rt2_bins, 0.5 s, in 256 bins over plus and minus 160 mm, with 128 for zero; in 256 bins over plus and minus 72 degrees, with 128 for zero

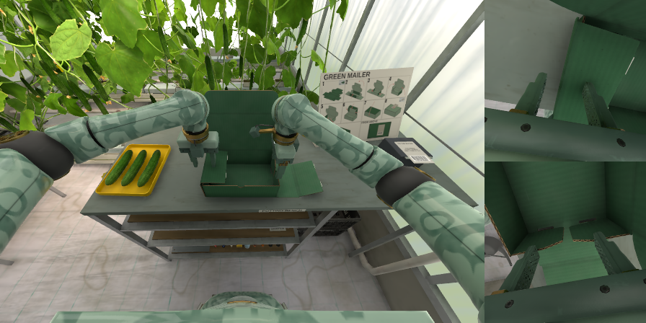R 506 -119 89, 1 0 -100, 100 3 1, 76. L 509 128 98, 2 1 -100, 0 -100 -1, 50. Base. Head 0 49. Camera 150 0 513, 66 0 -75, 0 -100 0

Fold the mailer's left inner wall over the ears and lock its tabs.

0 128 128 128 128 128 128 79 128 115 113 128 126 127 88 128 128 128 128 128
